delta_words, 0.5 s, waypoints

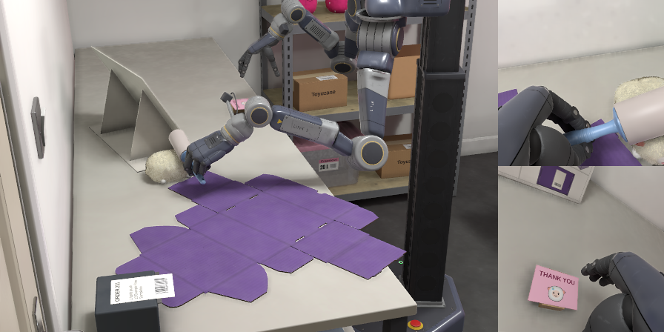R 16 666 2213, 0 100 0, -100 0 8, 96, tips 15 -12 123, 21 106 124, 4 106 125, -13 107 122, -28 104 102. L -165 741 1611, -34 89 31, 83 13 54, 0, tips 16 -42 122, 24 -50 124, 6 -46 120, -10 -43 56, -22 -42 51. Base. Camera 792, -1 41 91, 100 3 0

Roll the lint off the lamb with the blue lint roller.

R right 0 L left 59 up 9 near 28 tipaway 0t505466481i493526485m498511493r500500500l501501501 B500500500
